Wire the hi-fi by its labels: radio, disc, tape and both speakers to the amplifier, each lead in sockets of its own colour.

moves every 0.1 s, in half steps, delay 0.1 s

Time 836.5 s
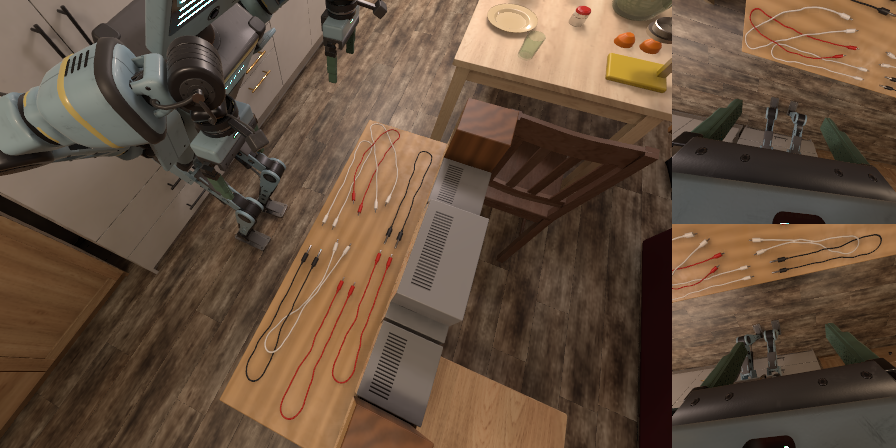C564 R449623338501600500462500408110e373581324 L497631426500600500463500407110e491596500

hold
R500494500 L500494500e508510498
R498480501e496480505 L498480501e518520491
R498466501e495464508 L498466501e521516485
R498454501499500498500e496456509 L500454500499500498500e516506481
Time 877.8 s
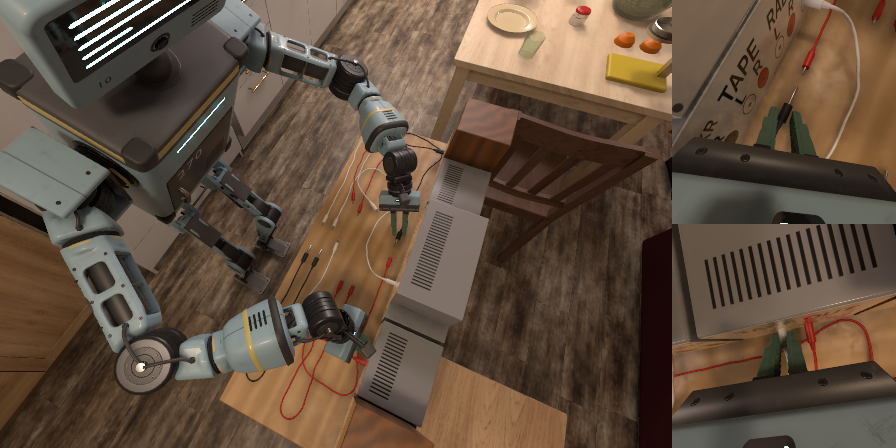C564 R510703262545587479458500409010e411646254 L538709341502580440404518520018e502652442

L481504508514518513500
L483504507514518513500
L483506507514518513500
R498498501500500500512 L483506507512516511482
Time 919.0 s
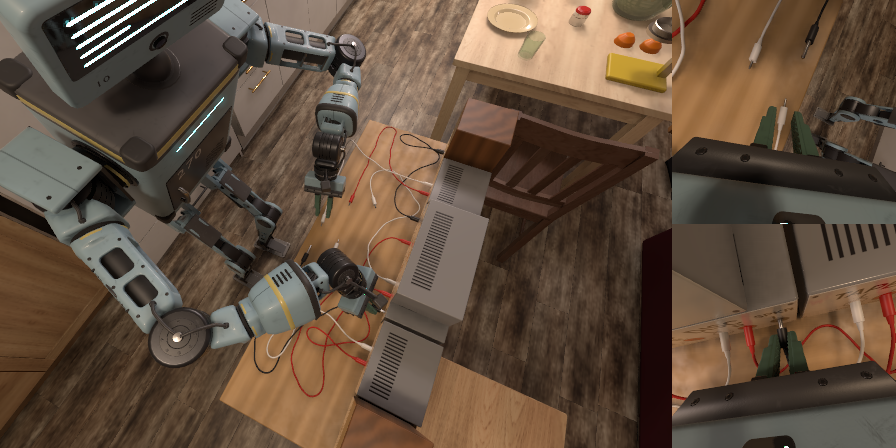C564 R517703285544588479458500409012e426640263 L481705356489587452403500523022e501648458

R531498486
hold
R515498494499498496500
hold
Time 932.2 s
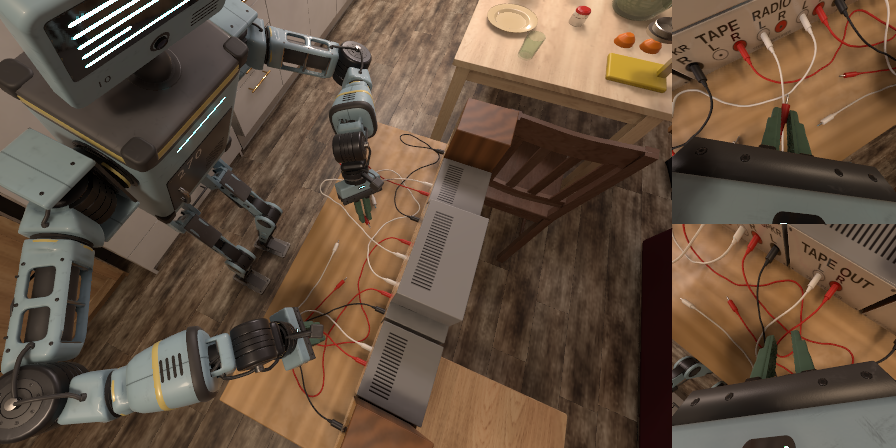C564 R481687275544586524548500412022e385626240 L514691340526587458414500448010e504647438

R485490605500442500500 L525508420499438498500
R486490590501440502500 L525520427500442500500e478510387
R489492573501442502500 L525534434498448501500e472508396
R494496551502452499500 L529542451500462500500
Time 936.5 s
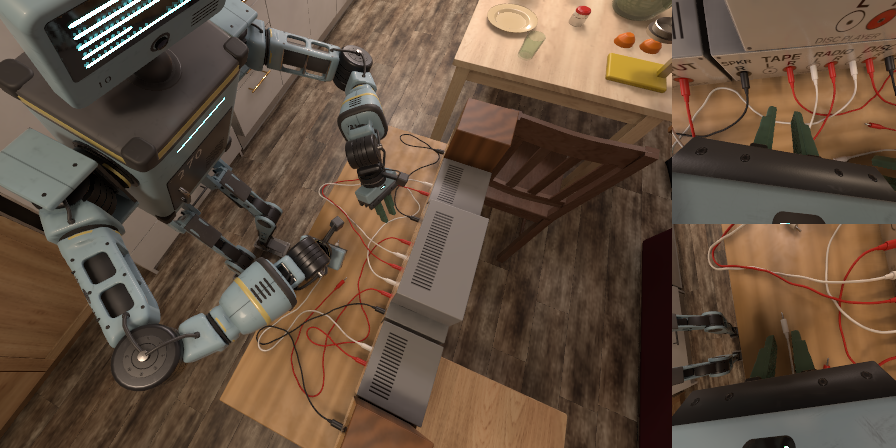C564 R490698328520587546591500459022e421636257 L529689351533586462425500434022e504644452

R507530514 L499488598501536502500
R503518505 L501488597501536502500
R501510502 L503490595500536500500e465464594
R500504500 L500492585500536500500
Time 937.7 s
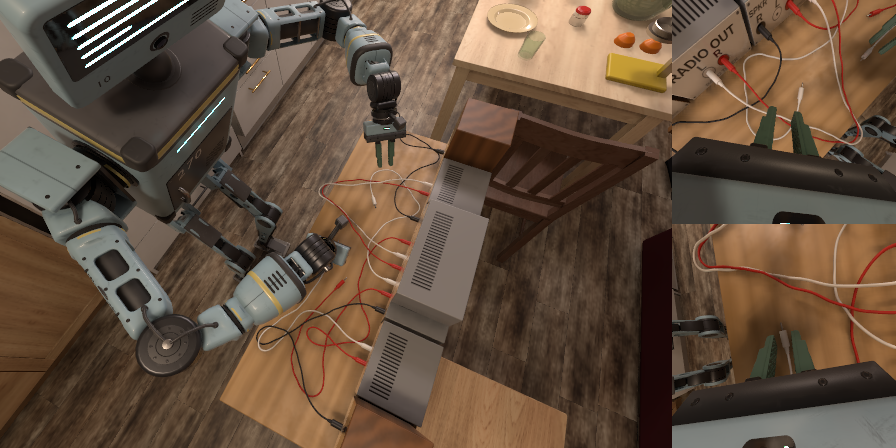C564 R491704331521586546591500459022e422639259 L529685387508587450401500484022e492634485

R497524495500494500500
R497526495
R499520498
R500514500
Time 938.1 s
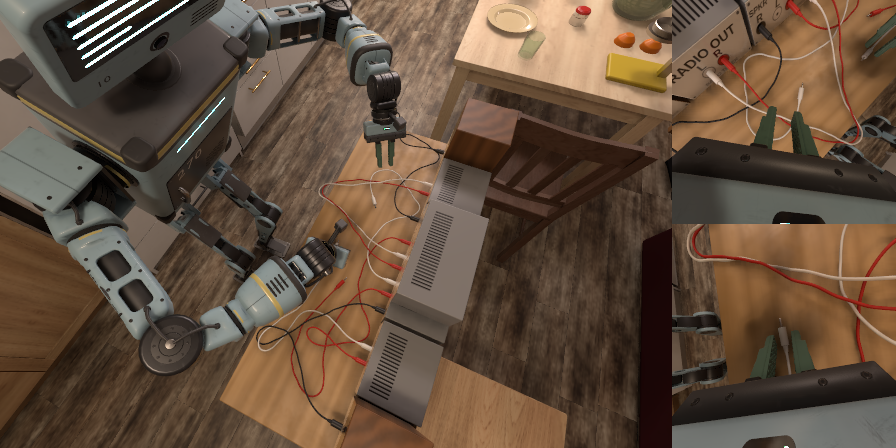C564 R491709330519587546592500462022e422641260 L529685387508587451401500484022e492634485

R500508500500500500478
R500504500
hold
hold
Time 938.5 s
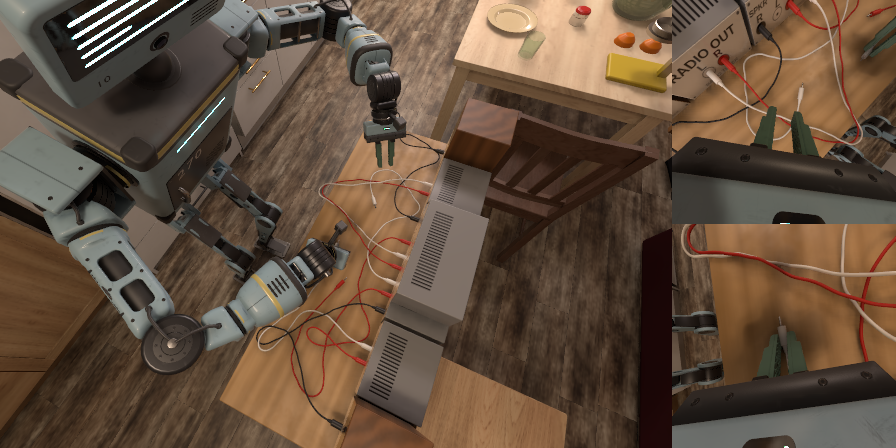C564 R491710330519587546592500462010e422642260 L529685387508587451401500484022e492634485

hold
R500490500 L496506491
R501476502500502500500e504480495 L491512480
R509458503500514500500 L485520467
R519446506500530500500 L481528458
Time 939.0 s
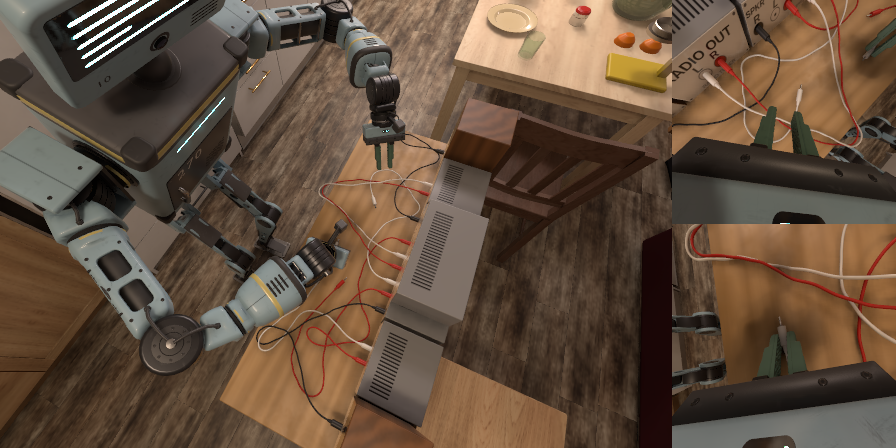C564 R491707330520587546591500460010e422639259 L527687384508587451401500484022e494636482

R531442510500544500500 L478536454
R543446514500554500500 L481542458
R554458519500560500500 L485548464500498500500e510522469
R559468522499564498500 L489552474e506520474
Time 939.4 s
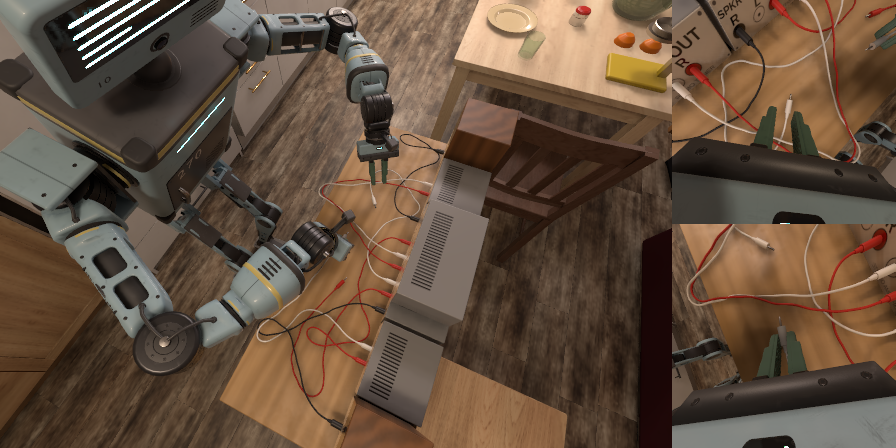C564 R499695333534586537572500431010e427633262 L523695375508587451401500484022e497641475

R565478523499564498500 L494544485
R567486524500564500500 L497534492
R569494526500566500500 L498520497
R567498527500566500500 L499508498
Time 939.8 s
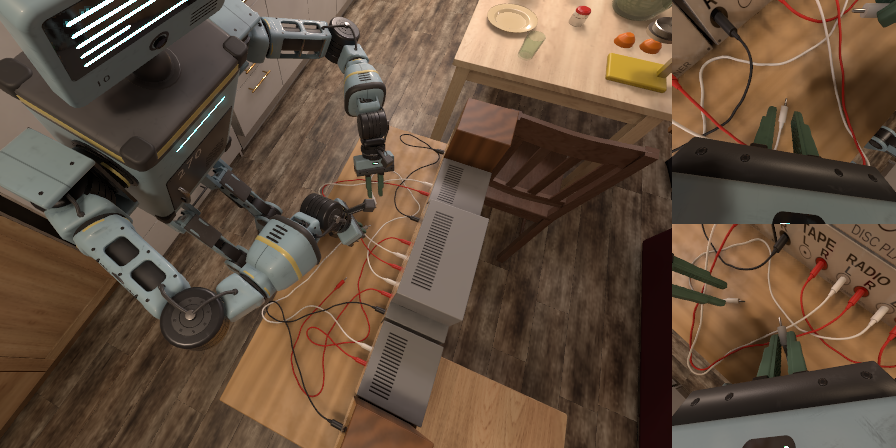C564 R513691338547587516533500405010e438633275 L522704371508587451401500483022e497644472

R564504526500566500500
R563510525499564498500e548508598 L500502500
R557522519499562498500e540512601
R552534513500556500500e529518599
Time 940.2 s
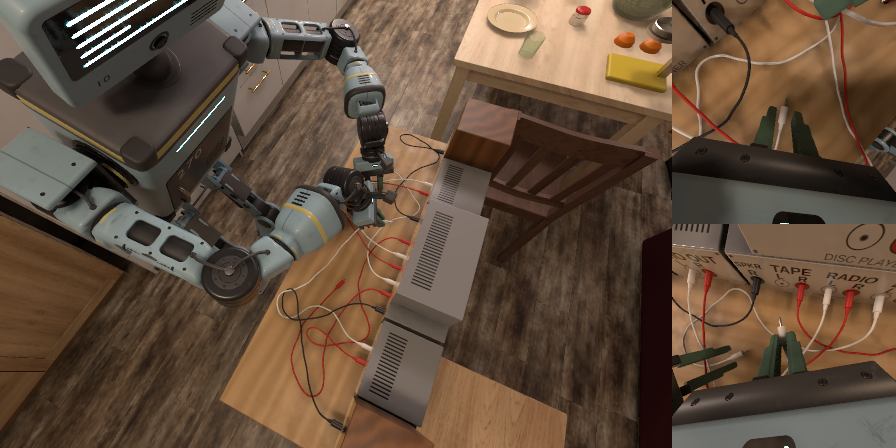C564 R528692344549587492485500401010e449635296 L521705371509587451401500483022e497645472

R546544503500540500500e518520582
R539544493500522500500e509518562
R531532488502510499500e506512540
R525518490502504499500
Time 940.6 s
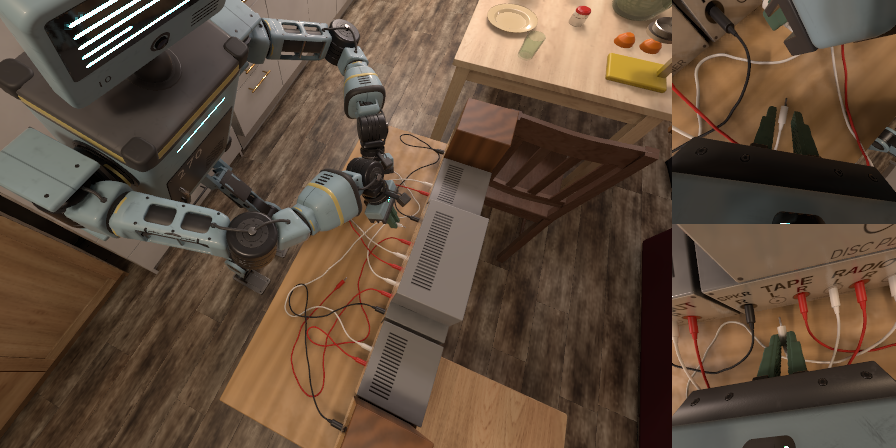C564 R537701343546587480460500408010e452639310 L522705371509587451401500483022e497645472

R514510493500502500500
R508504497
R504502499
hold
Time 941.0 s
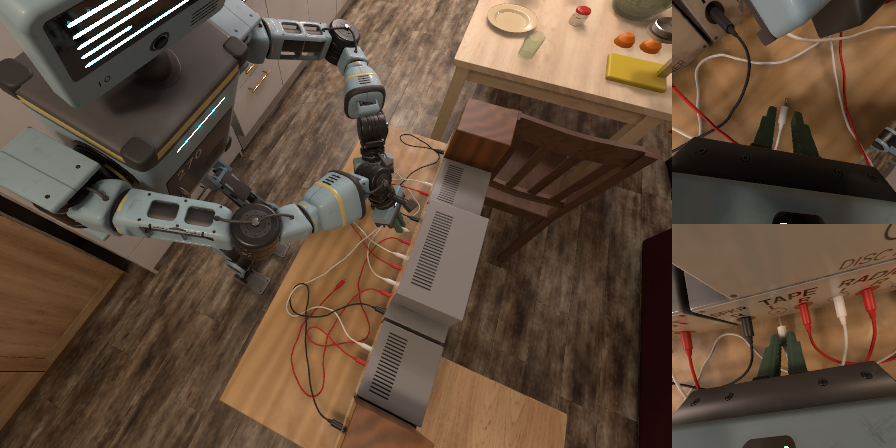C564 R540702342546587479459500409010e452639313 L521705371509587451401500483022e497645472

hold
hold
hold
hold
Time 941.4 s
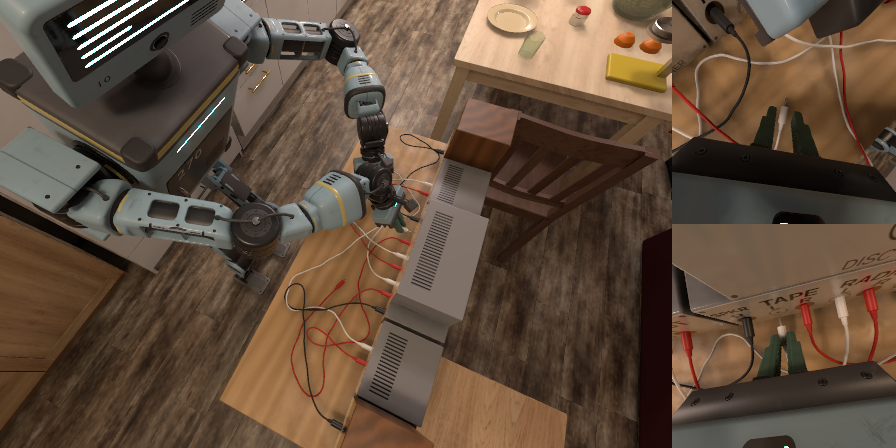C564 R540703342546587479459500409010e452639313 L521705371509587451401500483022e497645472

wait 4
R503500498
R505502494
R510502493
R514500493
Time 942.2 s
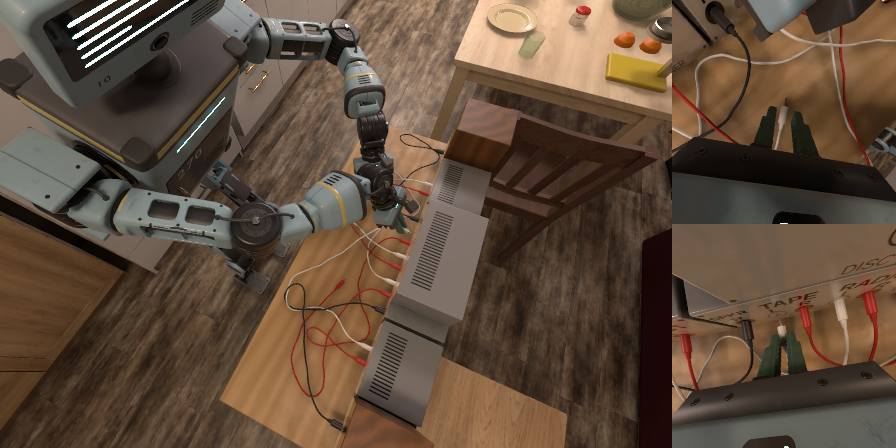C564 R542703341546587479459500409010e452639314 L521705371509587451401500483022e497645472

R517500493
R521500488
R521500488
R518500490
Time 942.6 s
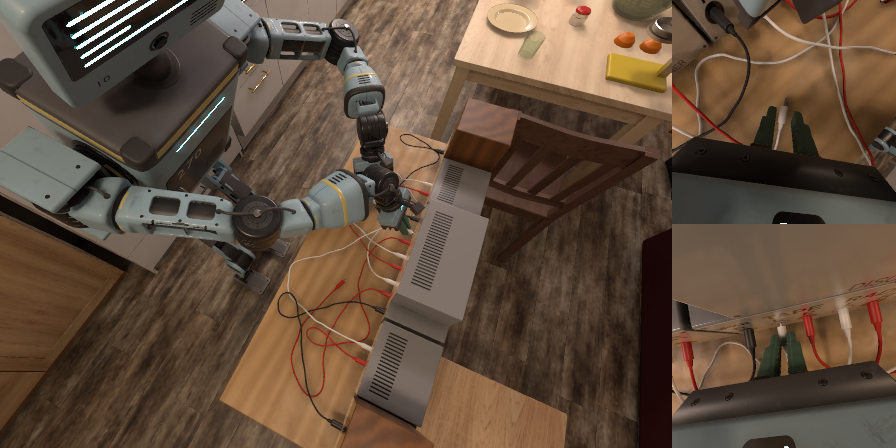C564 R544703340544587480459500409010e452639319 L521705371509587451401500483022e497645472

hold
hold
hold
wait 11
R518498488496498491500
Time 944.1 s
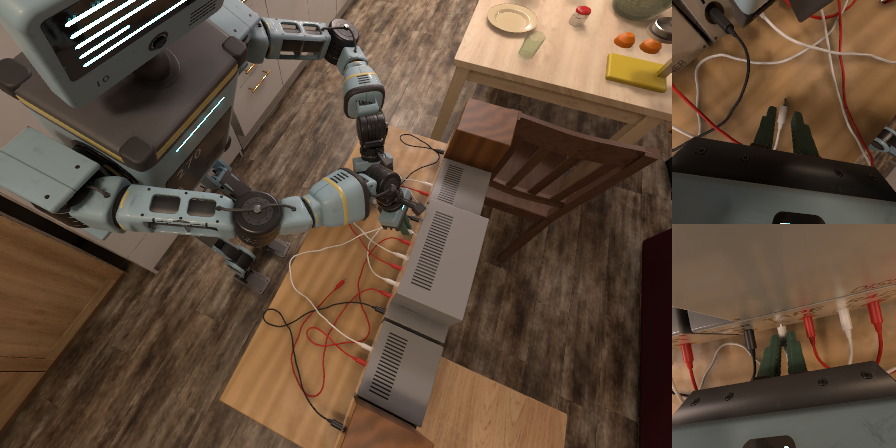C564 R544703340544588480458500409010e452639320 L521705371509587451401501483022e497645472

R520500486495494486500
R521500485
R523500487496496491500
R516500489
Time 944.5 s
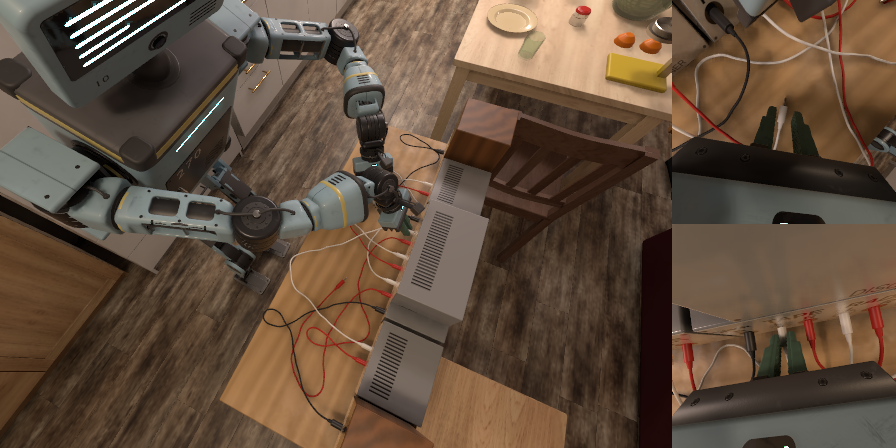C564 R546703340548586480461500408010e452640317 L521705371509587451401501483022e497645472

hold
hold
R507500493 L501514502
R498500497 L501524504
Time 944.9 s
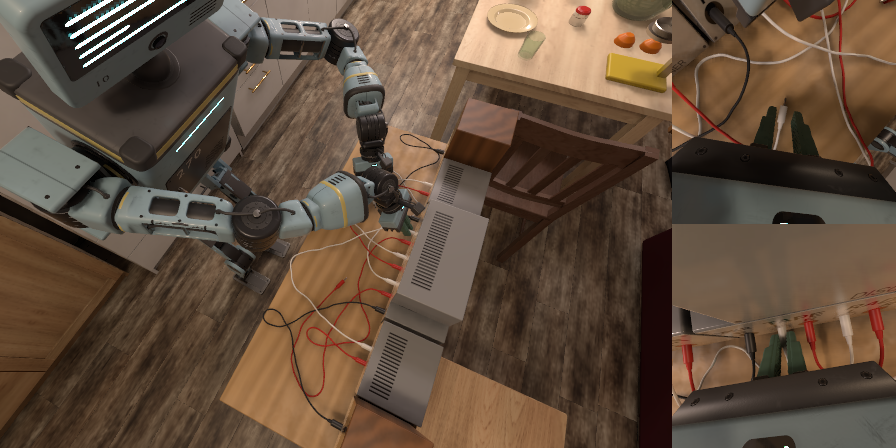C564 R545703340549585480461500408010e452640317 L521706371509587451401501483022e496645472

L501526504
L501520502
R499500498 L500514500
R499500498500502500512 L499510498501500502478
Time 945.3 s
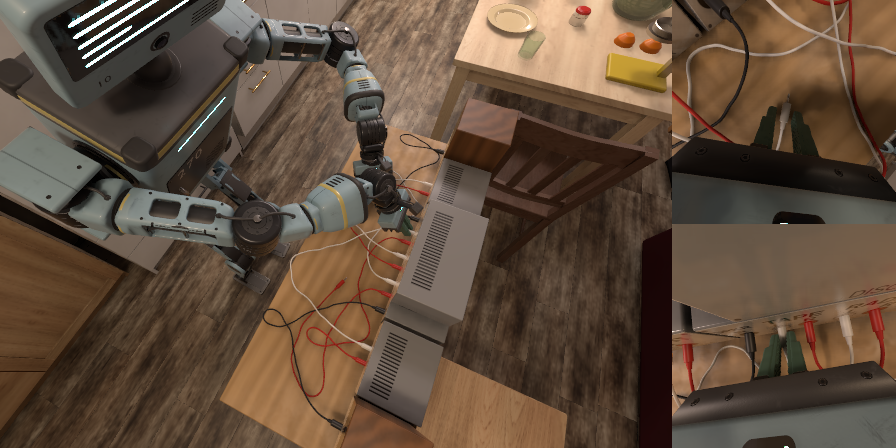C564 R545703340550584479462500408010e452640315 L522710372509587451401500483022e496647472

L499508498
L503508501
hold
R500500500 L503506501
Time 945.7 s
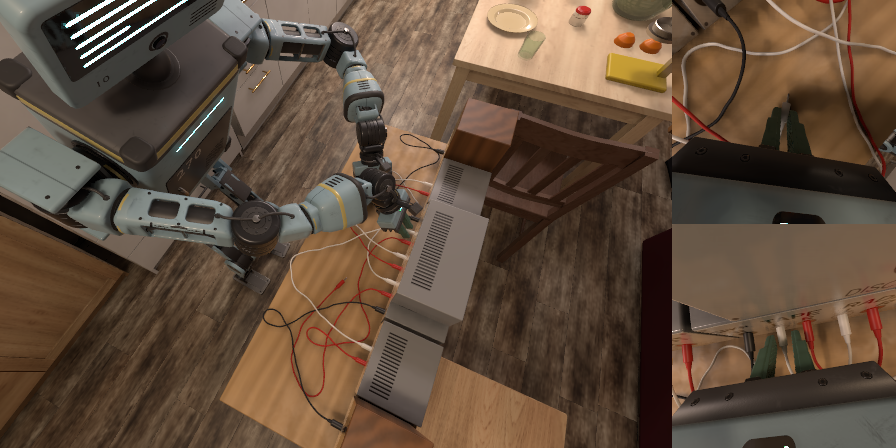C564 R545703339550584479461501408022e452640315 L521710372508587451401499484010e496647471

R493490500 L503496501
R487480499500498500500 L502480499500498500500
R472468490500490500500 L500452493499488498500
R454460479500482500500e486476405 L500432486500478500500
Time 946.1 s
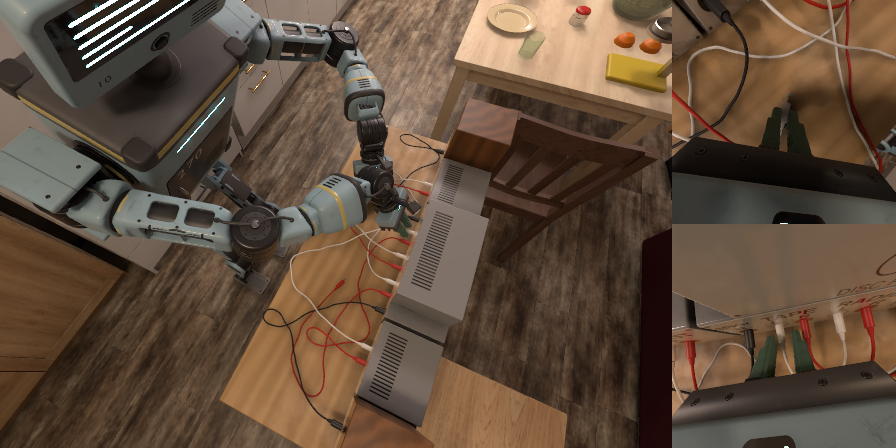C564 R542699339551584481464500407022e451639307 L521705371510587451402500480010e496646472

R439464464500470500500e473474383 L498420472500470500500
R433472456499460503500 L497420461500462500500
R432482450501454504500 L497428446500458500500e528488442
R429488447501452504500 L495436433500456500500e532490420
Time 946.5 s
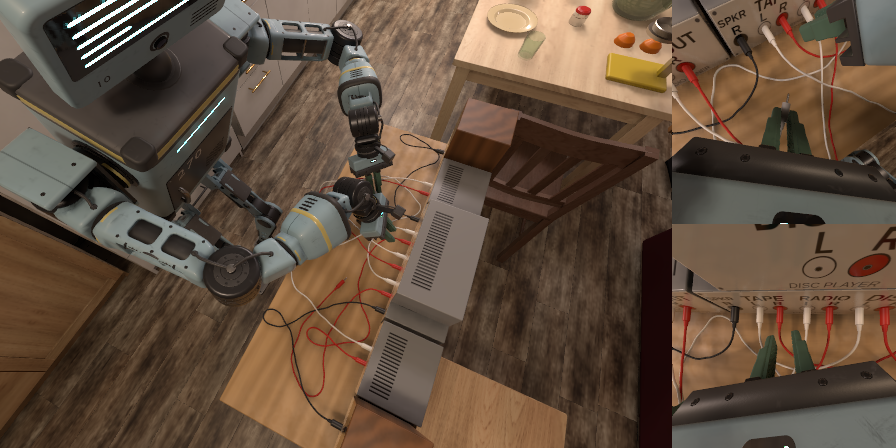C564 R528692330553585495490500401022e443634282 L521689363523587455411500454010e501642464

R429496442499452503500 L494446424500454500500e530496399
R429500442499450503500 L493456420500454500500e524498386
R430504441501450504500 L494464414500454500500e517496379
R431510443501450504500 L498472412500454500500
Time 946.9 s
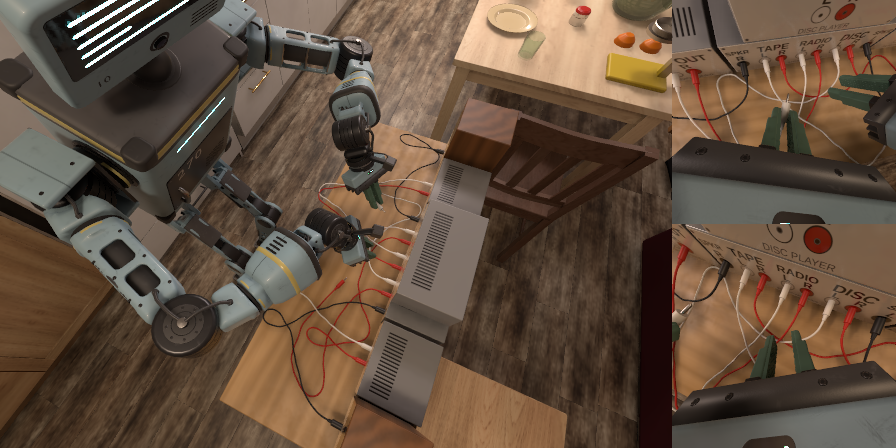C564 R512692318550586513526500404022e427631261 L520678346536587466432500427010e506641440

R431518443499450503500 L509480414500456500500
R434526446501452502500e430496451 L520490420500460500500
R443534456501454502500 L536502439498472501500
R456540467499460503500 L547510458497484499500
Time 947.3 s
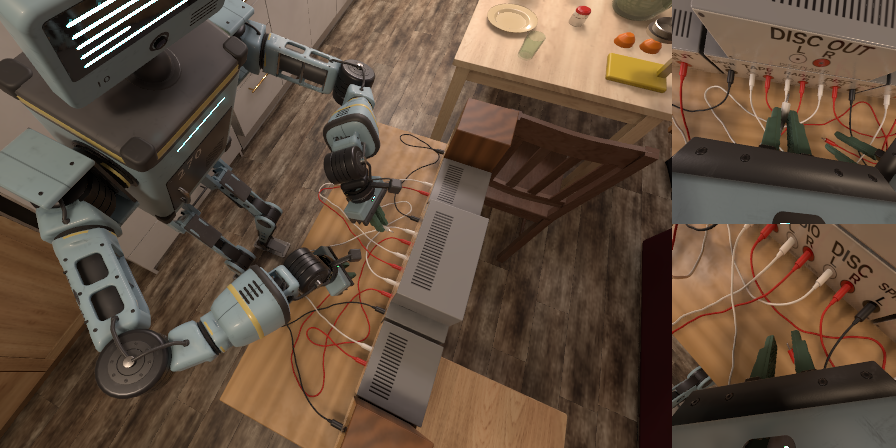C564 R498697306542586530558500419022e412631251 L524676329544587478456500410010e504640417

R472540480499472503500 L545510474499492498500
R488530489498484501500 L533506485
R494518495498492501500 L519502492
R496510498500496500500 L509500496
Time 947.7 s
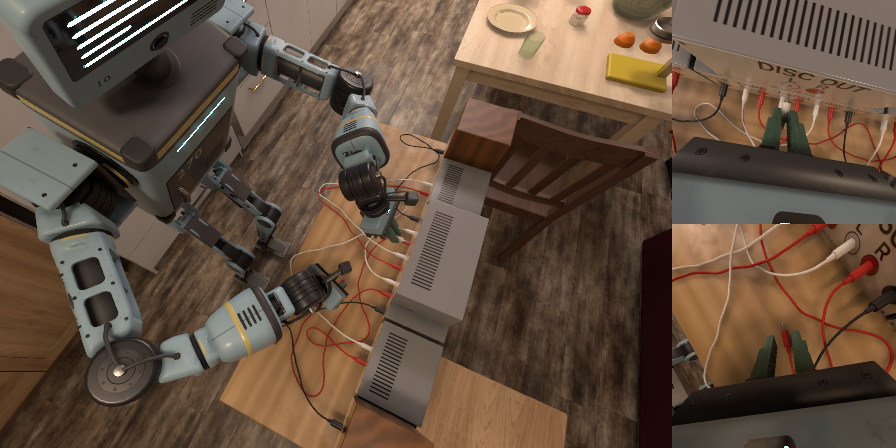C564 R494704303536587535569500428022e409634250 L531678324545587480459500409010e503640412

hold
hold
hold
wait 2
L505502497
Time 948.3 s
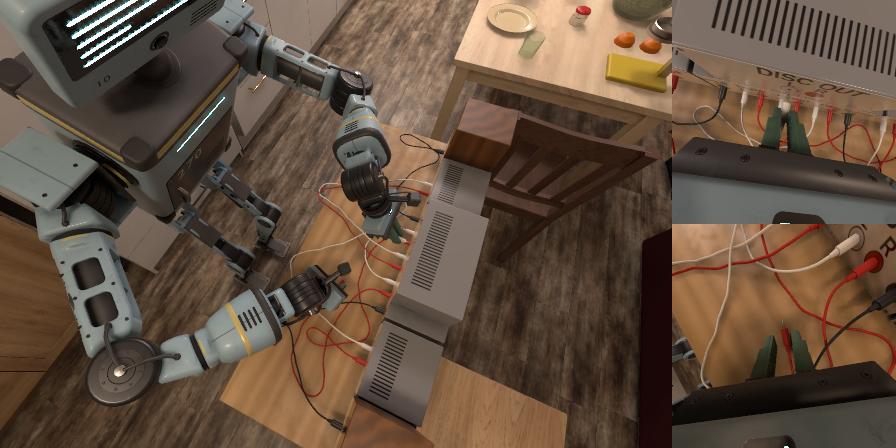C564 R493704303536587535570500428022e409634250 L531677324545587479459500409010e503640412

L511502495
L513500494
L514498493
L519500492
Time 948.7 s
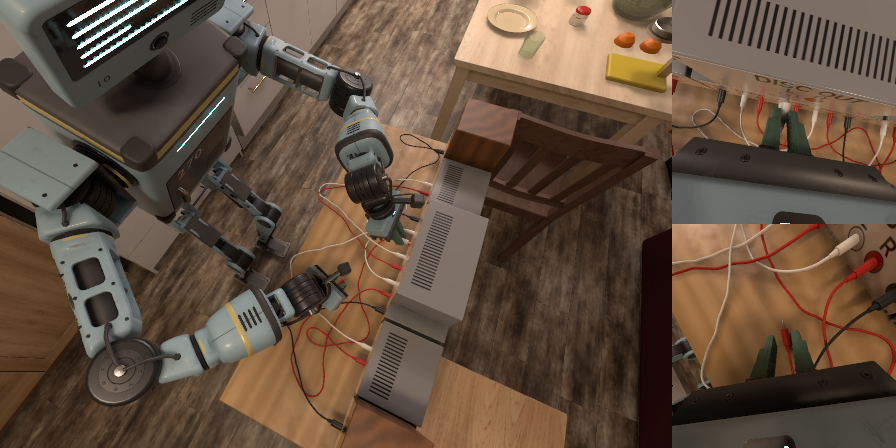C564 R493704303536587535570500428022e409634250 L534678323545587480459500409010e502639410

L522500490
L525500490e500488490
L530500487
hold
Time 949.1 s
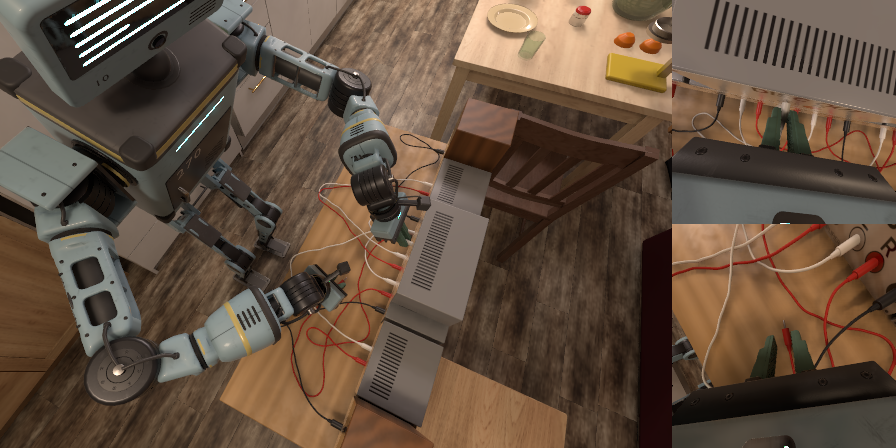C564 R493704303536587535570500428022e409634250 L536678322544588481459501409011e502637408

hold
L519500492
hold
R503504498 L517500493
R502516496 L509500496
R502526496 L501500502
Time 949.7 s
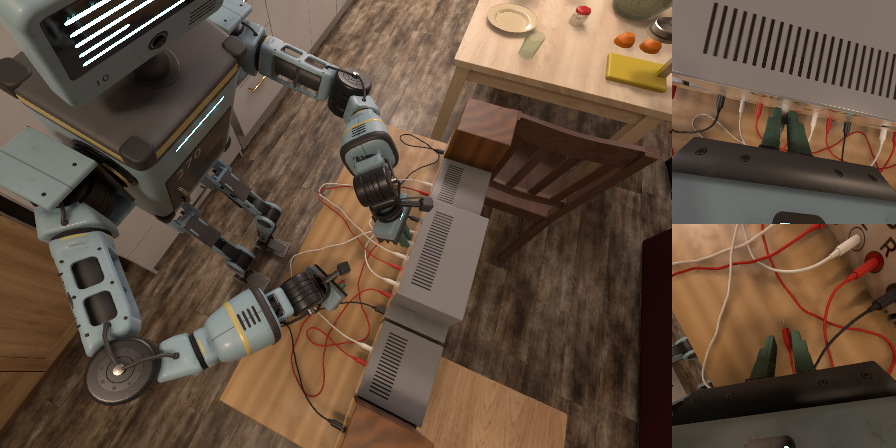C564 R493705303536587535570500428022e409635250 L536678322544588481459500409010e502637408

R501526497 L498500501
R500518500
R498514501
R500510500500498500478 L500500500500500500512
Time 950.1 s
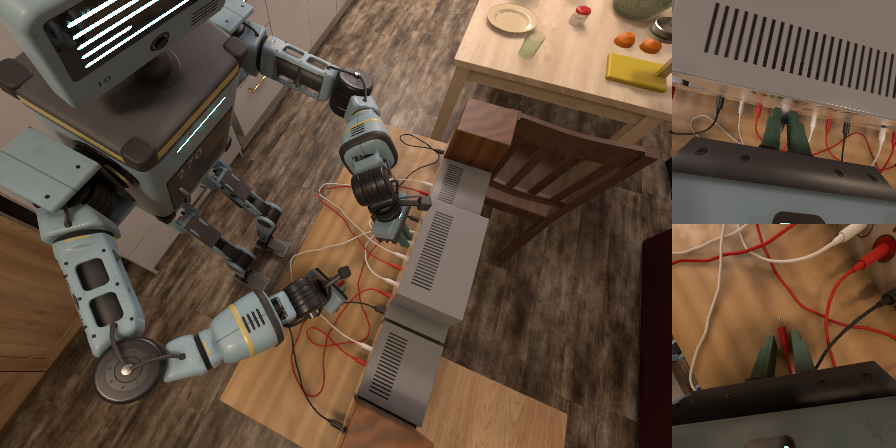C564 R493710303536587535570500428022e409637250 L536678322545587479459500409010e503638409

hold
hold
hold
R500500500 L498498501500500500518
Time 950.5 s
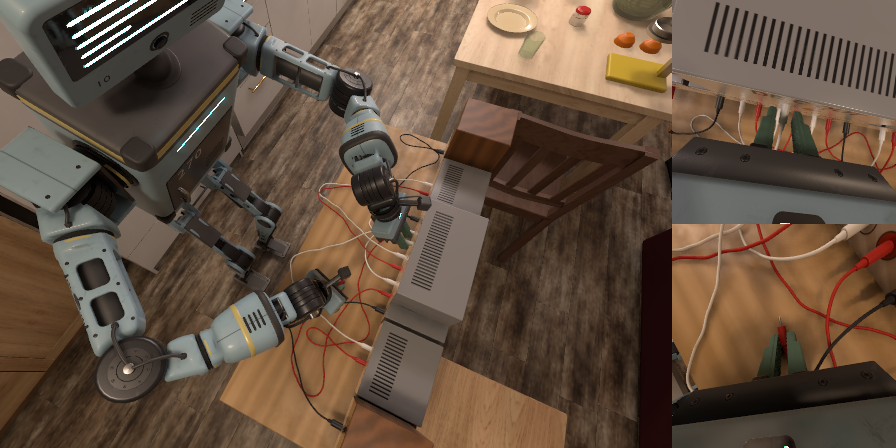C564 R493710303536586535570500429010e409637251 L536678322545587480459500409022e502638409

R500490500 L490490507
R500476500500504500500e502482496 L481482518
R504454502500514500500 L471472542
R508440504500526500500 L462468568
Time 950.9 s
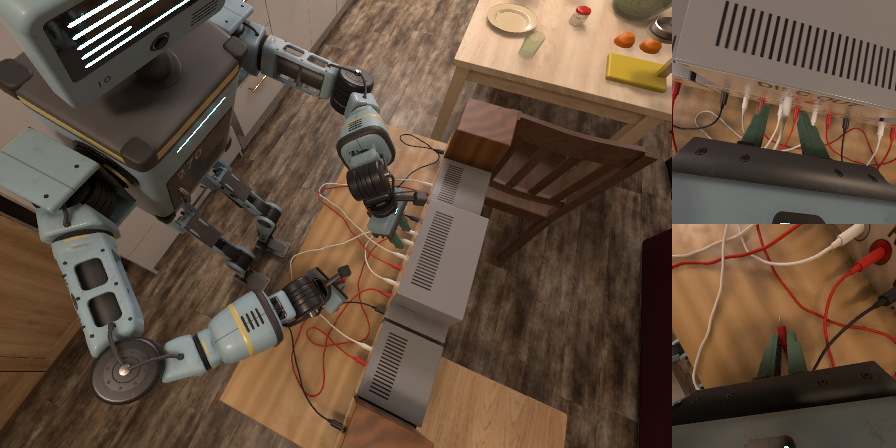C564 R494705303537586534567500426010e409634250 L532674326545587479459500409040e504638414

R513430508497538499500 L462472587
R518428512497548499500 L468480598e515498592
R525430519500554500500 L475486605e509496598
R530434526500556500500 L479492607e503496600
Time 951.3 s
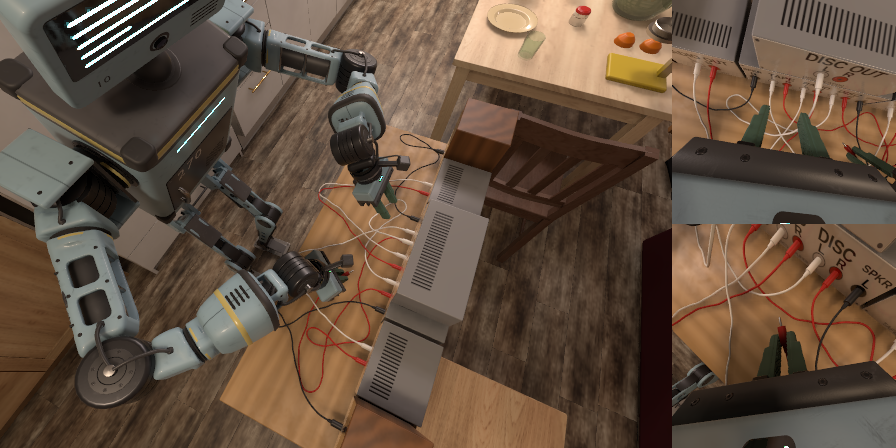C564 R498690306546587519539500408010e412627250 L525669347546586479459500409040e507637433

R537444533500556500500 L482496607
R543450538502558499500 L484496603
R548458542500558500500 L487498591
R551466543499556498500 L491502574
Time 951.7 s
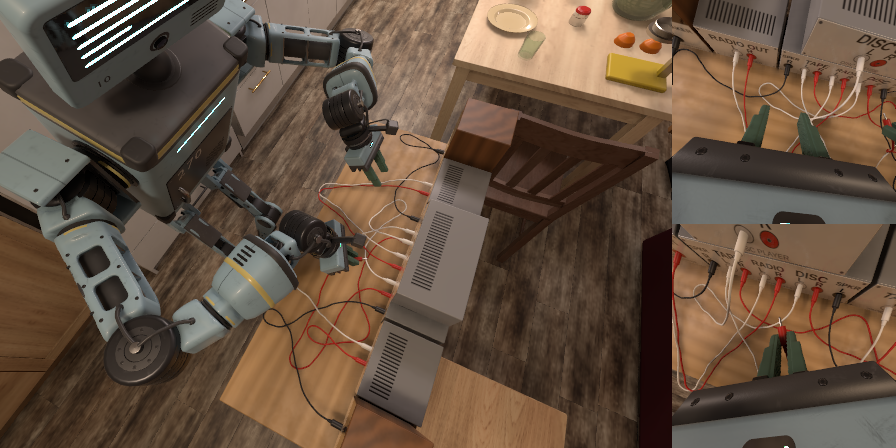C564 R507678314549587499497500400010e426624260 L522668369546587479459500409040e505637455

R557478534499554498500e572486572 L495500549
R561490521500550500500e562490572 L498500528
R563502503500536500500e546500560 L499500513
R558510489500520500500e528508541
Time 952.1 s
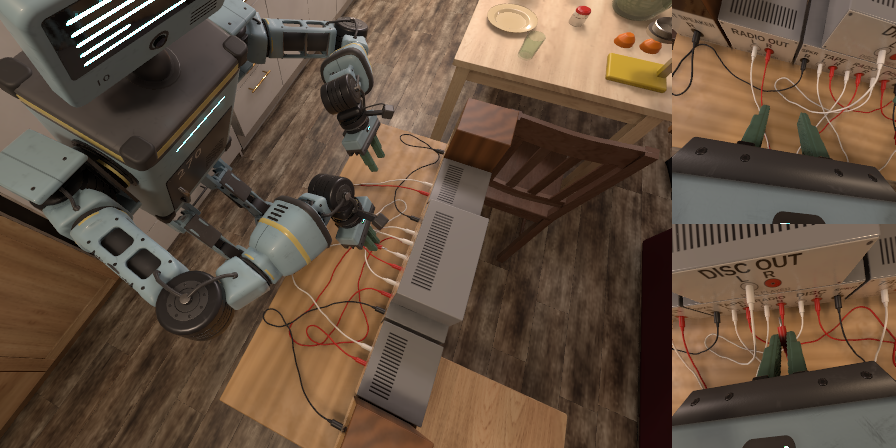C564 R520676318546587481463500407010e440622275 L521668376545587479459500409040e503637463

R545508484502508499500e517506525
R533504487502504499500
R519504492
R508502497
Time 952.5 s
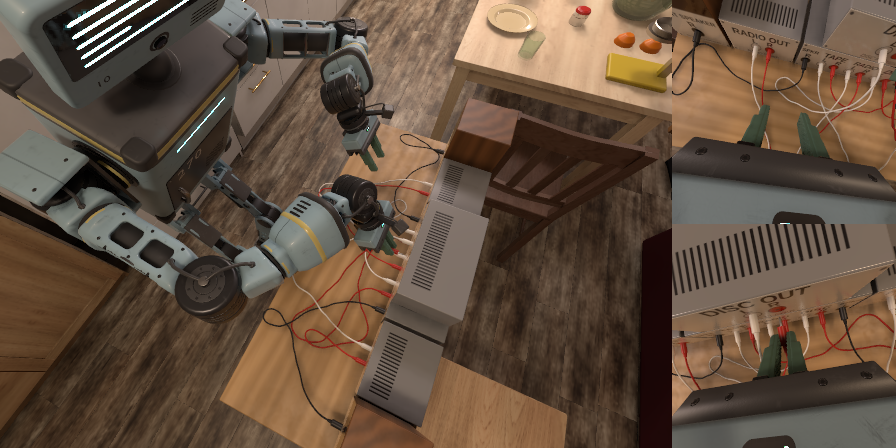C564 R528677315545587480458500409010e443623279 L521668376545587480459500409040e503637462

R502500499
R502500499
hold
hold
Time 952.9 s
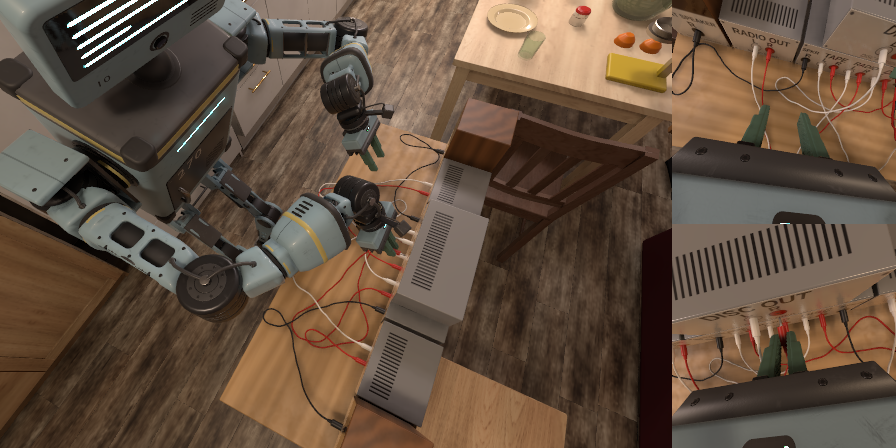C564 R528677315545587480458500409010e443623279 L521668376545587480459500409040e503637462

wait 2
R502502499
R506504498
R511502498
R515500494
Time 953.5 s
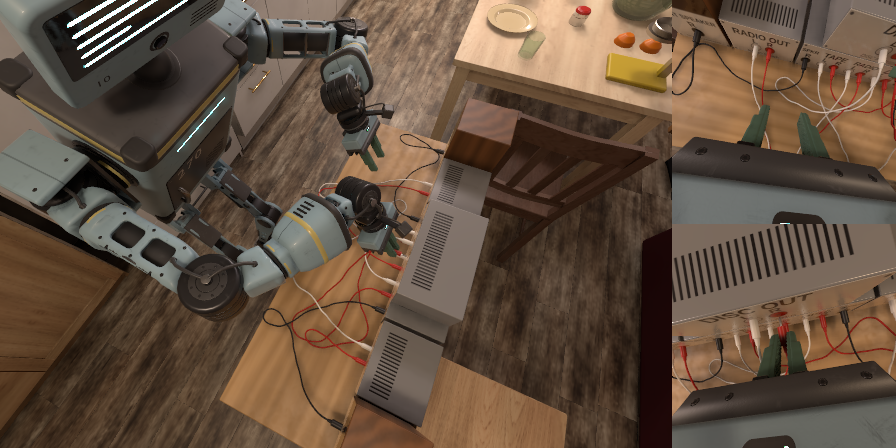C564 R529678315545587480458500409010e443624280 L521668376545587480459500409040e503637462

R519500492
R519502492
R522500490499500498500
R525500487
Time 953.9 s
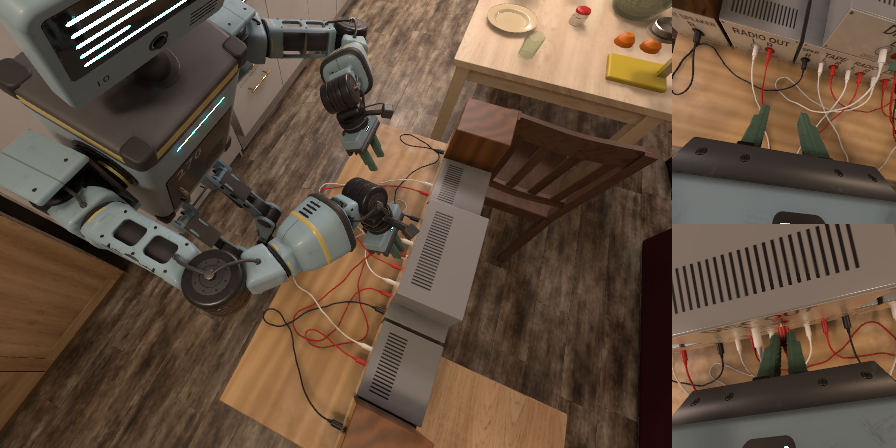C564 R532678314544588480458500409010e445624282 L520667376545587479459500409040e503637462

R524498489
R518500490
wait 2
R507500495
R499500498499500496512
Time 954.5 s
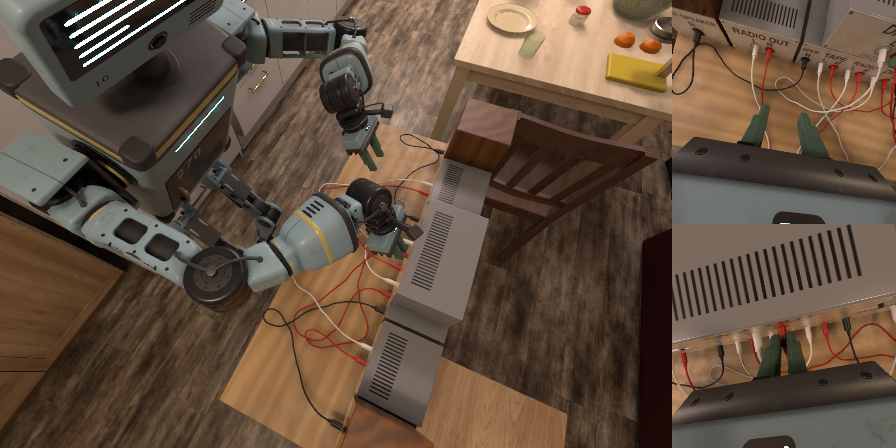C564 R533678313544588480458500409010e445624283 L520667376545587479459500409040e503637462

R497500499
hold
hold
R497498502499500498518
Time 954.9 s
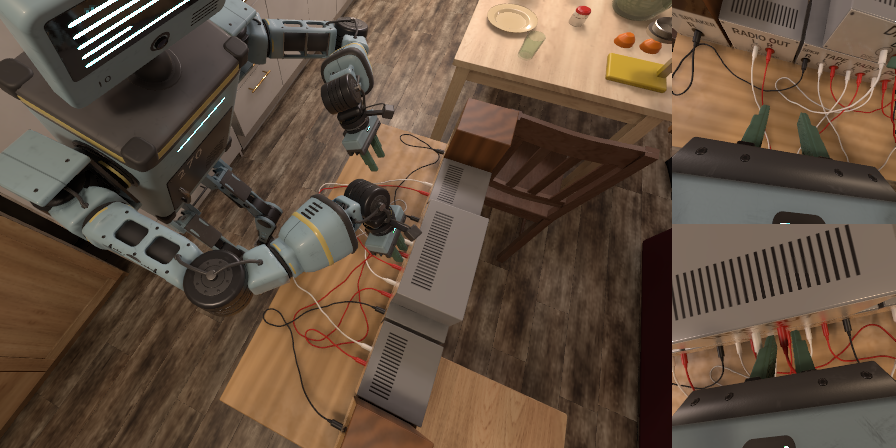C564 R533678313545587479458500409022e444624282 L521668376545587480459500409040e503637462

R489492502
R475482503
R449472494e477476460
R425466483
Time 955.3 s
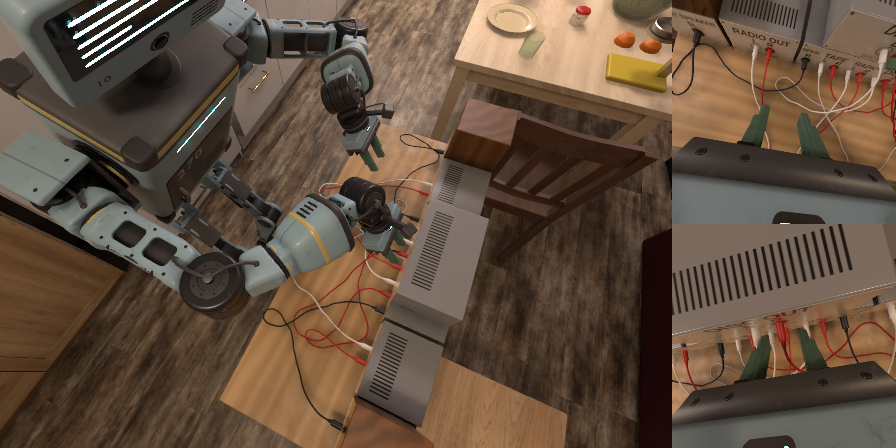C564 R529675314546586479458500409040e442622277 L521668376545587479459500409040e503637462

R412470468
R408478459500500500530
R407484450
R408488447e427488433
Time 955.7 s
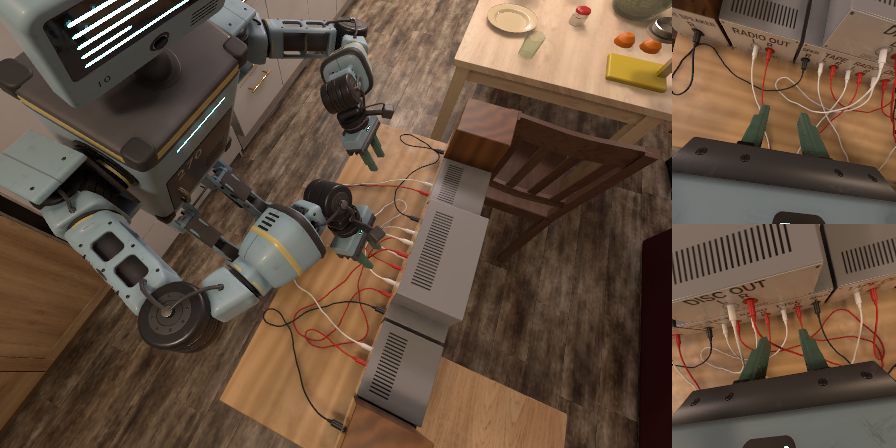C564 R510669307546586479459500409055e428619261 L521668376545587479459500409040e503637462

R410492443e420488436
R414496442e417494443
R426498449
R440500459499500503500
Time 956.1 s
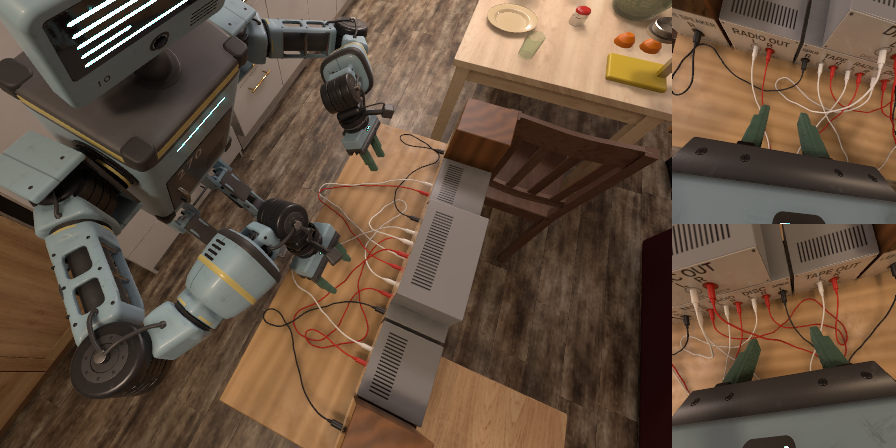C564 R490668295546586480459501409070e411618249 L521668376545587479459500409040e503637462

R461498471
R476500483
hold
R498500497
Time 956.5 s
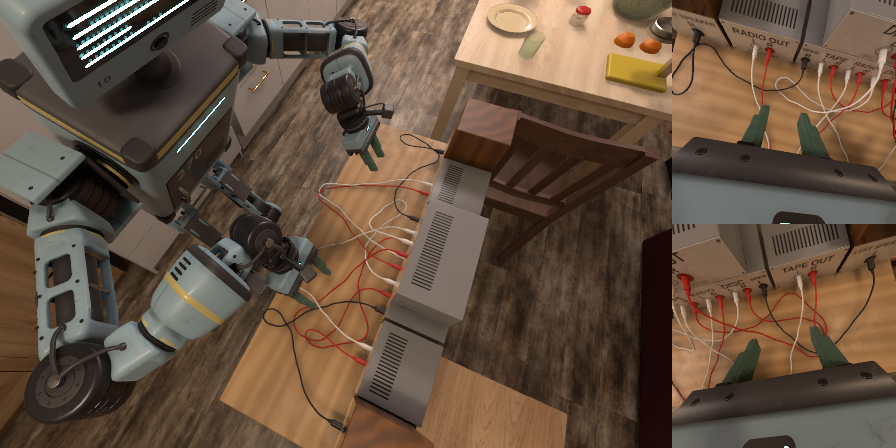C564 R482668289545587479459500409070e404618246 L521668376545587479459500409040e503637462

hold
hold
hold
hold
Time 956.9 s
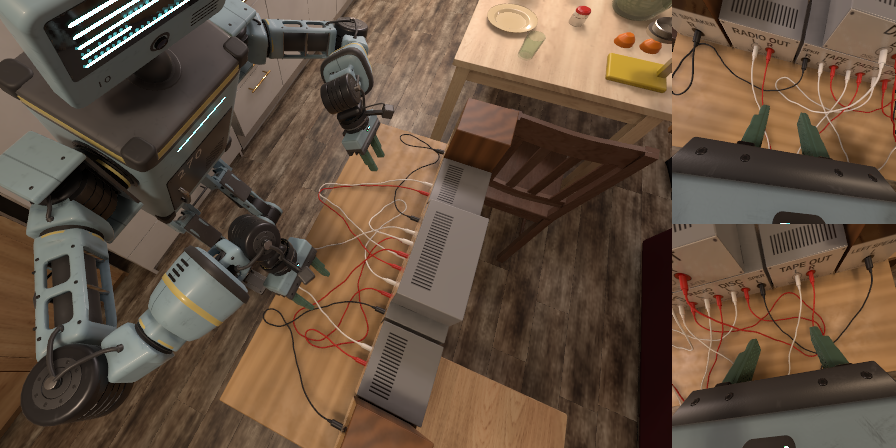C564 R482668289545587479459500409070e404618246 L521668376545587480459500409040e503637462

hold
hold
hold
hold
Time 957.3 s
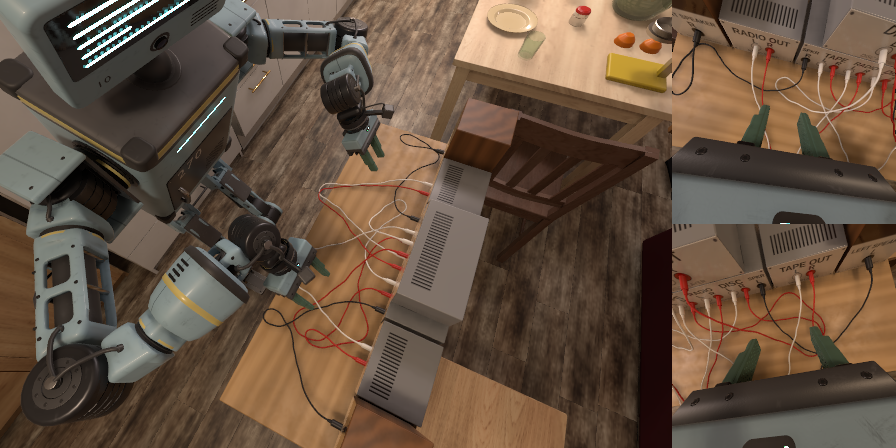C564 R482668289545587479459500409070e404618246 L521668376545587480459500409040e503637462

done
